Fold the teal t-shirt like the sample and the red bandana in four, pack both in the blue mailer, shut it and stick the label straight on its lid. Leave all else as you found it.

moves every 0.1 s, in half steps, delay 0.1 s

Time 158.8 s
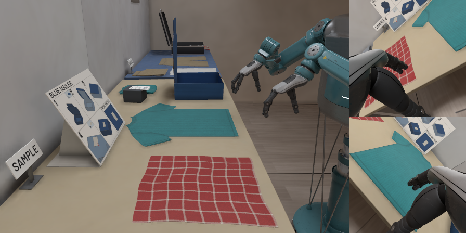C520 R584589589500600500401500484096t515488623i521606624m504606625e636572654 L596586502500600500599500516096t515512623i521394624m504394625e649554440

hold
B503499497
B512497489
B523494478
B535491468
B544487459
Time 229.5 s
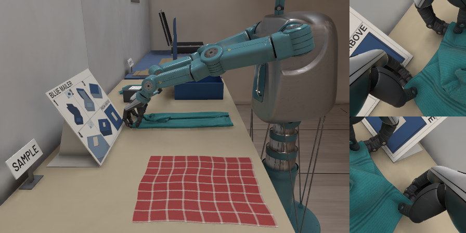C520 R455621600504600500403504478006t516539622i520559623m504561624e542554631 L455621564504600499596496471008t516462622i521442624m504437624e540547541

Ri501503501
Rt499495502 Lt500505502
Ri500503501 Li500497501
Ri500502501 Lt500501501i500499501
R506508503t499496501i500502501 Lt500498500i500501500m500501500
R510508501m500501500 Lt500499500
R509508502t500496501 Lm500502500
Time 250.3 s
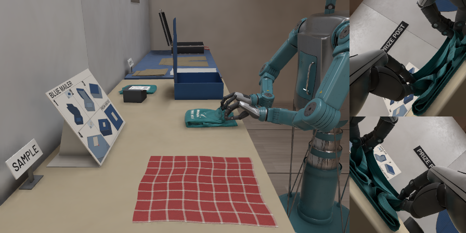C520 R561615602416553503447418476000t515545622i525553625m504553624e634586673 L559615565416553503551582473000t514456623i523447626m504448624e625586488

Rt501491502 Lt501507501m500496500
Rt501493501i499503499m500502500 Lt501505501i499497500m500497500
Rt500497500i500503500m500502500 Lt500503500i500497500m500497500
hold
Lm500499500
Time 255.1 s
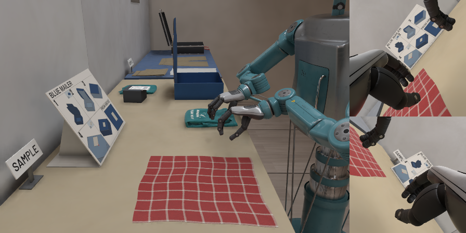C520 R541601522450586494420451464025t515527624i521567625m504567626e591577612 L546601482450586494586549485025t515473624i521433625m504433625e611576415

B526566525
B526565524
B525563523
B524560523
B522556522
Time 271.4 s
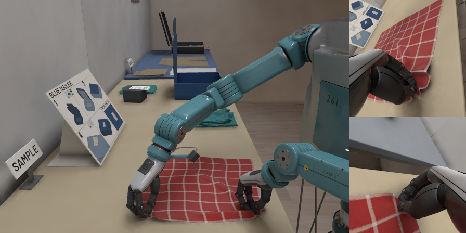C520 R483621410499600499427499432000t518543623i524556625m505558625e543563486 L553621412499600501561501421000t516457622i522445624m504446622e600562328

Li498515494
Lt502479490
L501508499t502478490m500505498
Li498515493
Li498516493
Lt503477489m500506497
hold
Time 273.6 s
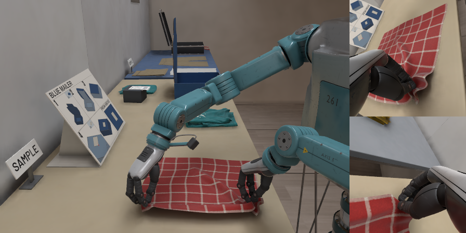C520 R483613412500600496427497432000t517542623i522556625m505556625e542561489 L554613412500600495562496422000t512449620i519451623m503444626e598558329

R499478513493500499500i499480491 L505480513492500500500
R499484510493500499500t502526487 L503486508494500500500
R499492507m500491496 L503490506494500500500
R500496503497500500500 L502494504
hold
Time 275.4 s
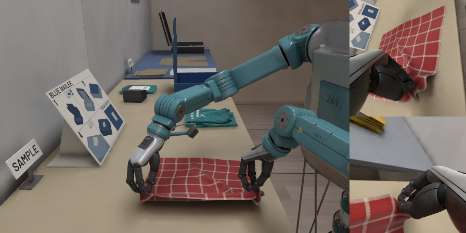C520 R483607415500599488426492433000t518541623i525555625m504556625e542561497 L555608415500599486562489422000t512449620i519452623m503444626e592556333

R502482510487504502500 L502482510484500499500
R501482511486504501500 L502482510482500499500
R500482508484504499500 L500482508480500501500
R502484510484502499500 L500484508480500501500
R500486508484502499500 L502488507480500501500
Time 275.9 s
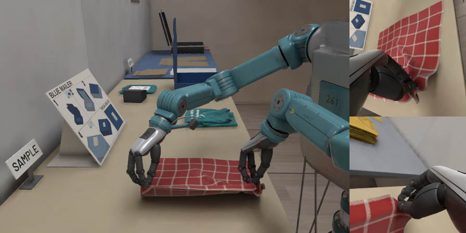C520 R483602417499597475424483437000t518541623i525555625m504556625e543562503 L555603417499596471562478424000t512449620i519452623m503444626e585551340

R502490507487502499500 L502492504483500501500
R502494504490502499500 L502494504486500501500
R500494503493502499500 L501496501492500500500
L501498501494500500500
R500500500499500501500 L500500500
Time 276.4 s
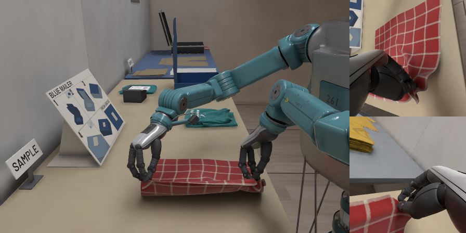C520 R484600418499594466423478440000t518541623i525555625m504556625e545564507 L555601417499592460562469428000t512449620i519452623m503444626e580548347

hold
hold
hold
B500499500
B497492500
B492480500
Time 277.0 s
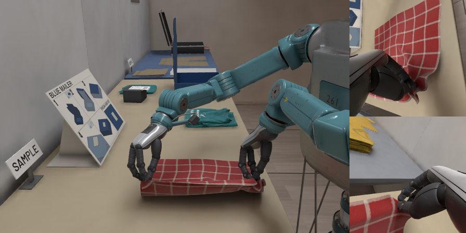C520 R484600418499594466423477440000t518541623i525555625m504556625e545564508 L555601417499591459562469428000t512449620i519452623m503444626e580548347

B488467500
B484456500
B481448499
B479444499
B479444500
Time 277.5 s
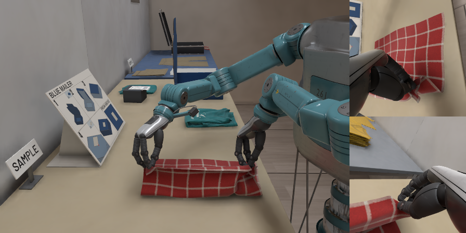C520 R484600438499594466423477440000t518541623i525555625m504556625e546564528 L556601437499591459562469428000t512449620i519452623m503444626e581548367

B480447500
B483454500
B487463500
B491475500
B495488500
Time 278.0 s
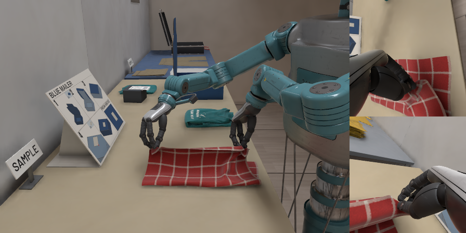C520 R485600467498594466423477440000t518541623i525555625m504556625e547564557 L557601467499591459562468428000t512449620i519452623m503444626e582548396

hold
hold
hold
hold
hold
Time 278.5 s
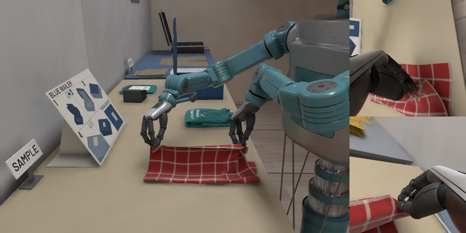C520 R486600470499594466423477440000t518541623i525555625m504556625e547564560 L557601469499591459562469428000t512449620i519452623m503444626e582548399

hold
hold
hold
hold
hold
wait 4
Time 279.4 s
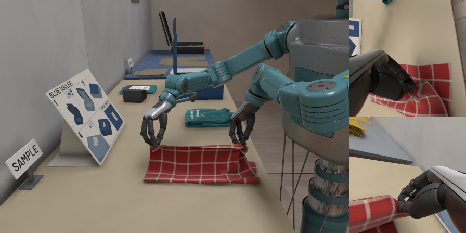C520 R486600470498594466423477440000t518541623i525555625m504556625e547564560 L557601470499591459562469428000t512449620i519452623m503444626e582548400

hold
hold
hold
hold
hold
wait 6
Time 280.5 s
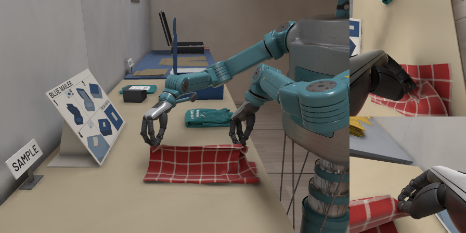C520 R486600470498594466423477440000t518541623i525555625m504556625e547564560 L557601470499591459562469428000t512449620i519452623m503444626e582548400

hold
hold
hold
hold
hold
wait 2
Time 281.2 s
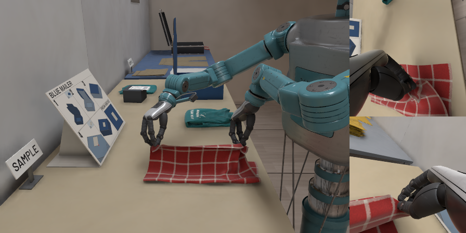C520 R486600470498594466423477440000t518541623i525555625m504556625e547564560 L557601470499591459562469428000t512449620i519452623m503444626e582548400

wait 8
R502502504497500500500 L500504500497500500500
R500506508492502500500 L500506497492500500500
R501512514486502498500 L501512496486500501500
R502516518480502498500 L501516496480500501500
R502522521477502498500 L501520496477500501500
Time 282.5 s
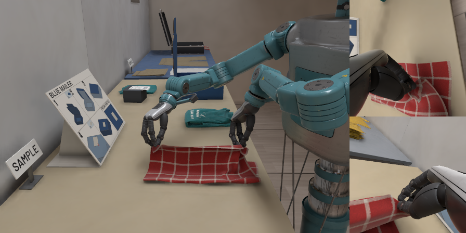C520 R486601472499592461423474442000t518541623i525555625m504556625e549566562 L557602469498589454562465429000t512449620i519452623m503444626e581548402

R504524522474504498500 L501522496475498501500
R502526521473504500500 L501524499475498501500
R502530521473504500500 L503526500475500501500
R501530520474504498500 L501528501475500501500m501511494e495518547
R502530515476504497500 L502528504475500501500e502532548
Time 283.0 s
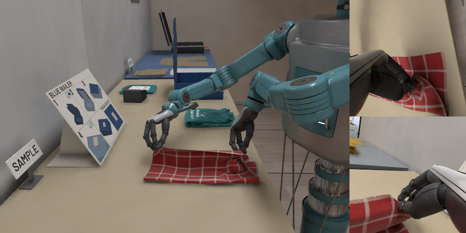C520 R487607476498581441421463452000t518542623i525555625m504556625e555571569 L558608467498577436562451439000t512449620i519452623m503444626e578548412

R502532513477504495500 L503528506475500501500e506540546
R502532513479504497500 L503528506475500501500e508538548
R502532510481504497500 L502528504477500501500e509532543
R502528510483504498500 L503524506480500501500e509526538
R503522506486504498500 L502518504486502501500e508522529
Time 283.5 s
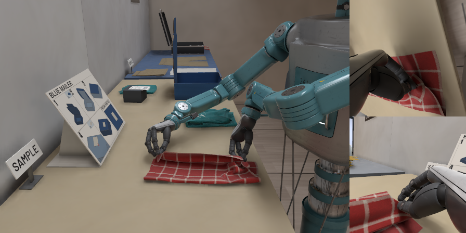C520 R487615480498567426418457463000t518542623i525555625m504556625e564581566 L558615468498560420563439452000t511448620i519452623m502444626e579557424

R502516504490502499500 L502512504489500501500e508518521
L500506503494500500500
R500502500
hold
hold
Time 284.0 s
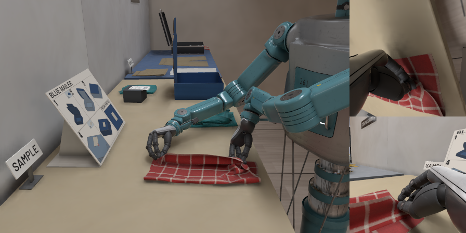C520 R488618480497561421417455467000t518542623i525555625m504556625e568586562 L558617469497553415563435457000t511448620i519452623m502444626e581561429

hold
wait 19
R500494497 L501496496503500500500
R500486492503500500500 L501492490506500500500e505508480
R499476486506500500500 L499484483508500500500
R498470479507500501500 L500480476510500501500
